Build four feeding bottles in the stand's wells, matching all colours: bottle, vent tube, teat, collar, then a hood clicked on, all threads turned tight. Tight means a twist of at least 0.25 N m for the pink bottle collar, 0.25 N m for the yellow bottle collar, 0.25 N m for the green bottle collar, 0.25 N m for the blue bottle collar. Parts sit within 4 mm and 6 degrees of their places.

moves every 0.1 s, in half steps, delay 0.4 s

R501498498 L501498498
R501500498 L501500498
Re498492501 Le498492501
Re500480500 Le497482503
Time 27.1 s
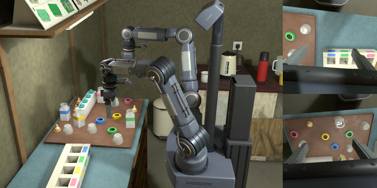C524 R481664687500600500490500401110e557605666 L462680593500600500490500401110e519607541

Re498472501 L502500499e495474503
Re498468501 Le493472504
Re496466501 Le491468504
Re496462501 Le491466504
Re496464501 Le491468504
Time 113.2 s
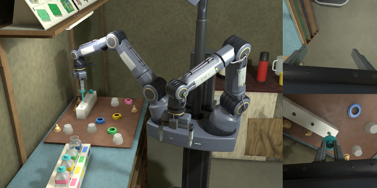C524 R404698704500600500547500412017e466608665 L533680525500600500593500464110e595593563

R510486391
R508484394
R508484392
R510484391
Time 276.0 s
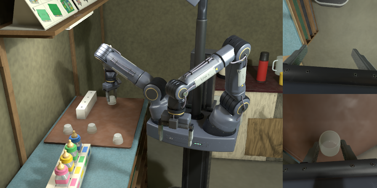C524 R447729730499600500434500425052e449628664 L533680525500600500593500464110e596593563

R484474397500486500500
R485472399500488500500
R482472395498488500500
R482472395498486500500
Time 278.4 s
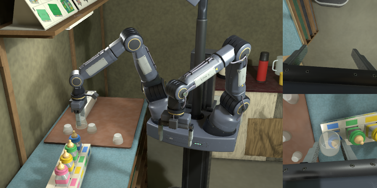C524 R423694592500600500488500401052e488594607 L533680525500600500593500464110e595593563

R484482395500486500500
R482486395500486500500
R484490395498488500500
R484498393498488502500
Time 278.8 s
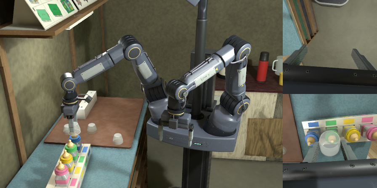C524 R419689572500600500497500400052e487599596 L533680525500600500593500464110e596593563

R484512397498488502500
R486532409498490500500
R491562439
R495582468498498500500
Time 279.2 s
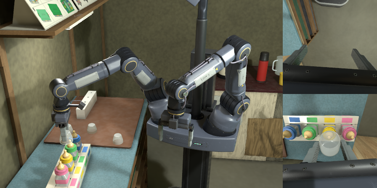C524 R415687546501600501508501400052e482610584 L533680525500600500593500464110e596593563

R499572490
R502550500
R501522504
R502504502
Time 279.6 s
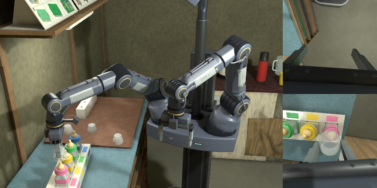C524 R412697529501600501514501401051e475626575 L533680525500600500593500464110e596593563

R502498502
hold
hold
hold
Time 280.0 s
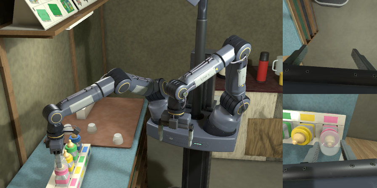C524 R411706528500600500514500401051e474630573 L533680525500600500593500464110e596593563

R503496504
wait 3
R502498502500500502500
R500500502
R502504502
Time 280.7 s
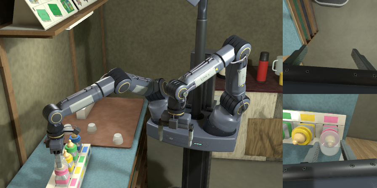C524 R411706528500600500514500401051e474630573 L533680525500600500593500464110e596593563

R502506502
R502506502
R502506502e501512492
R502508502
R504506501
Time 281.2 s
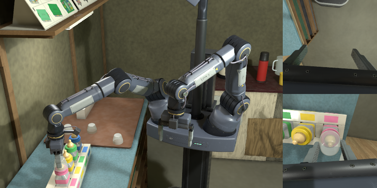C524 R411707529500600500514500401051e474630573 L533680525500600500593500464110e596593563

R502500502
hold
hold
R502508502
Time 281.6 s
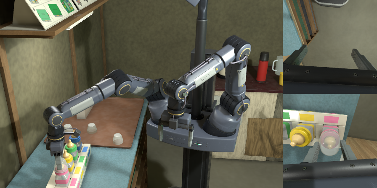C524 R411709529500600500514500401051e475631572 L533680525500600500593500464110e596593563

R502518502
R502526502
R502534502
R502536502
hold
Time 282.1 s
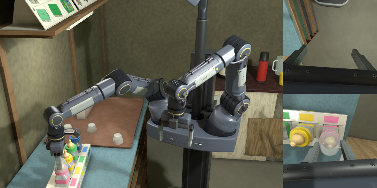C524 R411709529499600500514500401051e475631572 L533680525500600500593500464110e596593563

hold
hold
R502524502
R502512502
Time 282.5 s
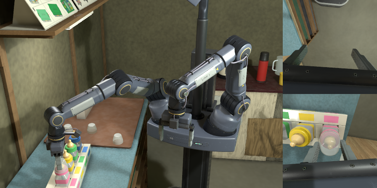C524 R411709528498600500514500401051e474632572 L533680526500600500593500464110e595593563

R502502502
R504494501
R504492501
hold
R503494504
hold
